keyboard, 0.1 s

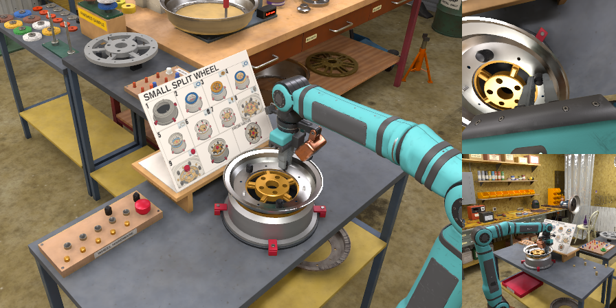R 169 881 1131, 0 100 0, 67 0 74, 17. Base. Camera 986, 1 60 80, 100 -2 0

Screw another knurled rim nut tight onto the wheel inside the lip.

> x8
